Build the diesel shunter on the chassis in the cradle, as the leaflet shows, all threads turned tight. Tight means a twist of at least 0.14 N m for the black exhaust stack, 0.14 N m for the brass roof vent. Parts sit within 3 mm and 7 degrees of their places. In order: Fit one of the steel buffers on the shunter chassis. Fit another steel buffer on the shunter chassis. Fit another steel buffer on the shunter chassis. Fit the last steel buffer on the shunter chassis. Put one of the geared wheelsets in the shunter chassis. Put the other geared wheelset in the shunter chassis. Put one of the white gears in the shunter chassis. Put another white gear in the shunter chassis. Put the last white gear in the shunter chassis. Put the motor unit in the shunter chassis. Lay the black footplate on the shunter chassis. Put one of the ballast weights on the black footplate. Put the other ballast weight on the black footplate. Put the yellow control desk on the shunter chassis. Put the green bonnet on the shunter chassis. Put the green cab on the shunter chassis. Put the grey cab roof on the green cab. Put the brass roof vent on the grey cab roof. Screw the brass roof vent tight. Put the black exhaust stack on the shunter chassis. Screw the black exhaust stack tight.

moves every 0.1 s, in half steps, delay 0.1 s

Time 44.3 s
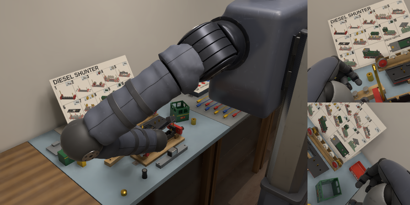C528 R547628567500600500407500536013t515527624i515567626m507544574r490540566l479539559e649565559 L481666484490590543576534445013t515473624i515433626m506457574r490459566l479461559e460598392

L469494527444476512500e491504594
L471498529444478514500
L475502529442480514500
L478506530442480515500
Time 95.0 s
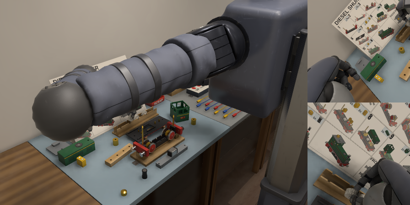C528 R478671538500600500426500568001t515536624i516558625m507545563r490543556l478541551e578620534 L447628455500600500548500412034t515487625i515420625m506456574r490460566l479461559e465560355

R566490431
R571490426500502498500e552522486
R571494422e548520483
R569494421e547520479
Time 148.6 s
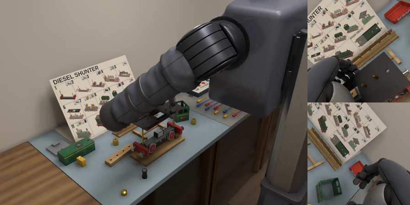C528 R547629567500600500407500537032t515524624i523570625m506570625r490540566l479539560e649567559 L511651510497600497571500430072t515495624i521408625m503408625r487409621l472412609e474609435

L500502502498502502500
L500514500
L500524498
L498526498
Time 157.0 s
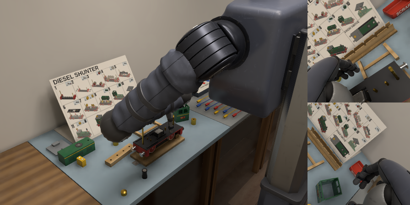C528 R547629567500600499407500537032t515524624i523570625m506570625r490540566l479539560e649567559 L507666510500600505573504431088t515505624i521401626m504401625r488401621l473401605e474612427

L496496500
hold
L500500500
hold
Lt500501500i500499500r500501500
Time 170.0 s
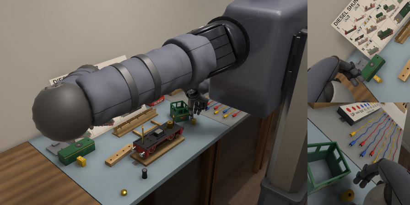C528 R549679553500600500555500584035t515522624i523572626m506572625r490540566l479539560e615624533 L447628454500600500549500413032t515477624i524430625m506430625r490460566l479461559e465560355

hold
hold
hold
hold
R500514502
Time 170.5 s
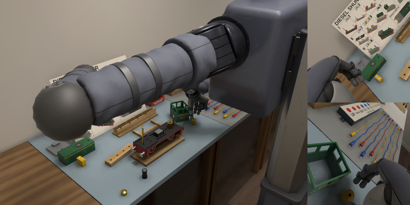C528 R549679554500600500555500584035t515522624i523572626m506572625r490540566l479539560e615624533 L447628454500600500548500412032t515477624i524430625m506430625r490460566l479461559e465560355

R498530504
R498536502
R500532500
R502520498
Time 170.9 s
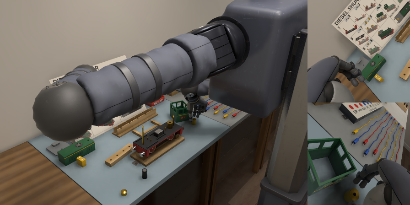C528 R548686554500600500555500584035t515522624i523572626m506572625r490540566l479539560e614625531 L447628454500600500548500412032t515477624i524430625m506430625r490460566l479461559e465560355

hold
R500500500
Rt500504500i500495500m500496500
Rt500505500m500495500
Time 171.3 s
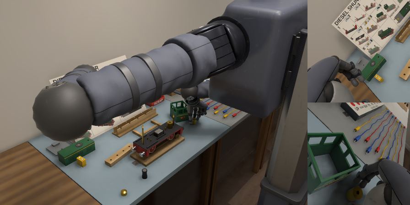C528 R549687554500600500555500584034t515522624i523571626m506571625r490540566l479539560e614625531 L447628454500600500548500412032t515477624i524430625m506430625r490460566l479461559e465560355

Ri500495500
Rt500504500i500494500m500495500
Rt500503500i500495500m500495500
Rt500503500i500494500m500495500
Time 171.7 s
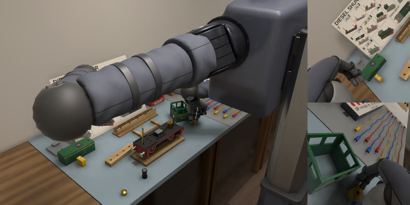C528 R549687554500600500555500584021t515528624i523564626m506565625r490540566l479539560e614625531 L447628454500600500548500412032t515477624i524430625m506430625r490460566l479461559e465560355

Rt500504500i500494500m500495500
Rt500504500i500494500m500495500
Rt500502499i500498499m500499499
Rt501507498i499498498m500498498r500501498l500500498
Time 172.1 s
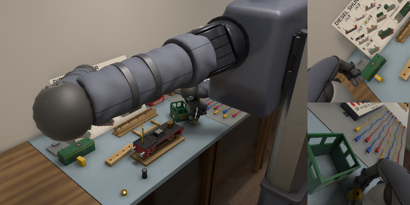C528 R548687554500600500555500584017t515528625i524559626m506561626r490540566l479539560e614625531 L447628454500600500548500412032t515477624i524430625m506430625r490460566l479461559e465560355

Rt501512497i499496498m500497498r500500497
Rm500496498r500500497l501500497
Rt501511497i499494498m500495498r500500497
Rm500494498r500500497l501501498
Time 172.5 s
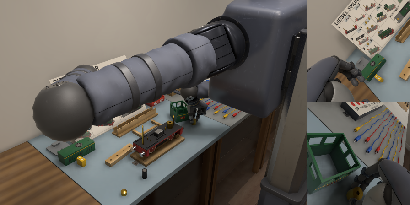C528 R549687554500600500555500584016t515530624i524560625m506562625r490540562l479539557e614625531 L447628454500600500548500412032t515477624i524430625m506430625r490460566l479461559e465560355

Rr500500497l500500498
Rr500500497l500500498
hold
R500498500m500495498r500501497l500501498
R500486500
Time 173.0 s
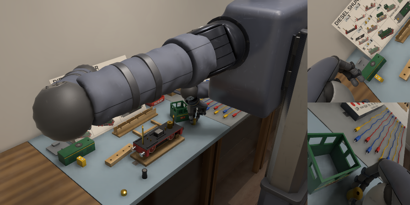C528 R549687554500600500555500584016t515530624i524560625m506561625r490540559l479540554e614625531 L447628454500600500548500412032t515477624i524430625m506430625r490460566l479461559e465560355

R500472498500498498500
R497458490500492498500r499501499l500501498e504490515
R491450477502482500500e508488517
R481448456502462500500e510490515
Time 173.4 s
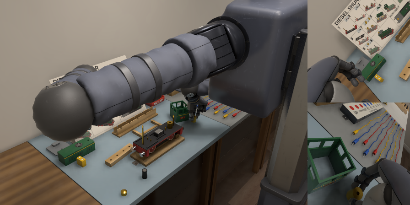C528 R548680552500600500551500586016t515530624i524560625m506561625r490541557l478541552e615624533 L447628454500600500548500412032t515477624i524430625m506430625r490460566l479461559e465560355

R473452433500444500500r500501499e510490515
R468454424500436500500e504490517
R467454422500434500500e498490516
R464456423500434500500e490490517
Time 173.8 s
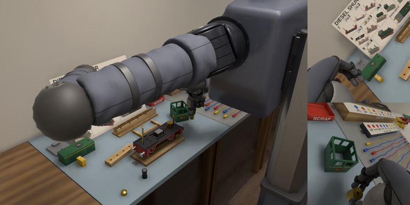C528 R542669538500600501510499599016t515530624i524560625m506561625r490542556l478542551e616622537 L447628454500600500548500412032t515477624i524430625m506430625r490460566l479461559e465560355

R462458423500434500500e484492516
R458462427500436500500e476492515
R453466432500436500500e470492517
R444474443498434500500e465488522
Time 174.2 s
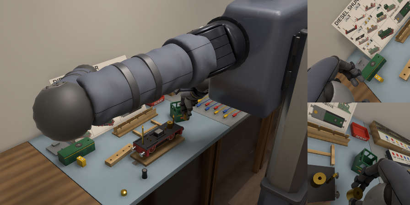C528 R533661521500600502461498592016t515530624i524560625m506561625r490542556l478542551e611620540 L447627454500600500548500412032t515477624i524430625m506430625r490460566l479461559e465560355

R434482458498436500500e461484526
R424496479498440500500e460478530 L500500500
R424510495496446500500
R447524502496466500500
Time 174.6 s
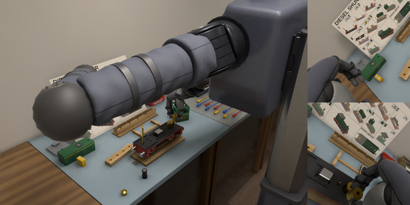C528 R518658513500600501423499564016t515530624i524560625m506561625r490542556l478542551e602616546 L447628454500600500548500412032t515477624i524430625m506430625r490460566l479461559e465560355

R475532503498486500500
R494522503500496502500
hold
hold
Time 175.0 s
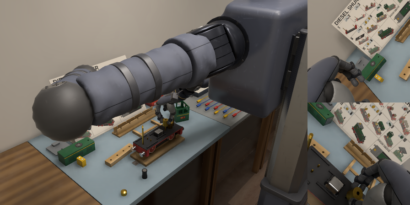C528 R513663513500600500416500554016t515530624i524560625m506561625r490542556l478542551e601616546 L447628454500600500548500412032t515477624i524430625m506430625r490460566l479461559e465560355

hold
R498504500
R498506500500500498500
R498512498
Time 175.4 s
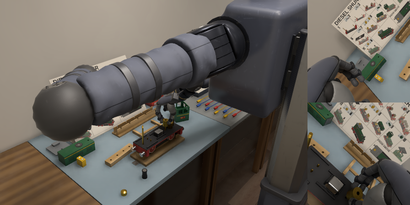C528 R513664513500600500416500554016t515530624i524560625m506561625r490542556l478542551e601616546 L447628454500600500548500412032t515477624i524430625m506430625r490460566l479461559e465560355

R500516500
R502516500
R500516500
R500516500
